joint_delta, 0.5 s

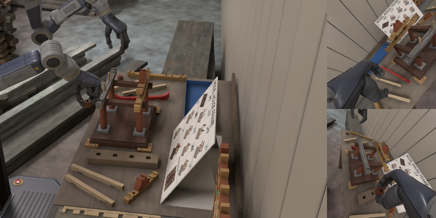R joints 75 43 -73 107 64 -81 -28, 442 -232 248, 1 0 -100, 70 71 1, 19, tips 15 29 124, 24 62 125, 7 63 125, -10 43 56, -22 41 51. L joints 67 19 -56 116 29 -89 -14, 440 246 237, 0 1 -100, -96 28 0, 37, tips 15 -21 124, 23 -73 125, 6 -73 125, -10 -40 66, -21 -39 60. Torso joints 703. Base. Camera 821 -1496 1026, -8 85 -52, 99 12 3

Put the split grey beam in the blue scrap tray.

R496503500498498498503484t501509498i500496499m500496499r500500500l500500500 L253531429512299484851499t500500500i500501500m500501500r500500500l500499499 B500500500
